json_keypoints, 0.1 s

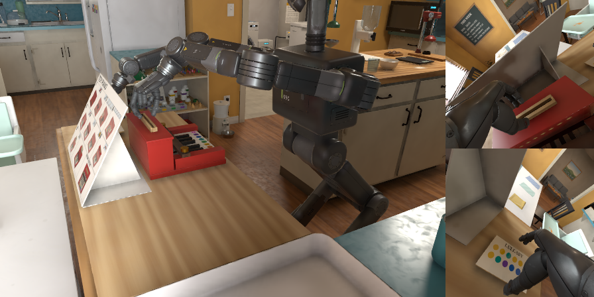R 637 -478 925, 0 0 -100, 100 0 0, 96, tips 15 -9 124, 23 103 125, 6 103 125, -10 40 66, -22 39 60. L 567 -142 1043, 8 -1 -100, -100 1 -8, 32, tips 15 -23 126, 21 -70 127, 4 -70 127, -10 -40 66, -22 -39 59. Base. Camera 835 928 1416, -41 -81 -42, -89 45 1
{"right": {"points": [636.9, -477.9, 1045.2, 579.1, -477.8, 925.2, 695.1, -477.9, 925.3], "thumb": [14.8, -9.3, 123.5], "index": [23.4, 103.1, 125.2], "middle": [6.5, 103.0, 125.4], "ring": [-10.3, 40.1, 65.8], "little": [-21.6, 39.2, 59.7]}, "left": {"points": [557.7, -141.1, 1162.3, 541.5, -142.2, 1040.6, 592.9, -142.5, 1044.7], "thumb": [14.7, -23.0, 125.5], "index": [21.5, -69.7, 126.6], "middle": [3.9, -69.5, 127.0], "ring": [-9.6, -40.2, 66.0], "little": [-21.6, -39.4, 59.2]}, "base": [0.0, 0.0, 0.000]}

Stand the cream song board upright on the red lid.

{"right": {"points": [636.7, -477.9, 1045.4, 578.8, -477.8, 925.3, 694.8, -478.0, 925.4], "thumb": [14.9, -9.1, 123.5], "index": [23.3, 103.1, 125.4], "middle": [6.3, 102.9, 125.3], "ring": [-10.4, 40.1, 66.0], "little": [-21.4, 39.2, 59.3]}, "left": {"points": [557.3, -141.3, 1167.0, 538.8, -142.3, 1045.2, 594.6, -142.7, 1049.6], "thumb": [14.7, -21.2, 124.3], "index": [23.2, -72.4, 125.4], "middle": [5.9, -71.5, 125.9], "ring": [-9.6, -40.2, 66.1], "little": [-21.2, -39.3, 58.7]}}
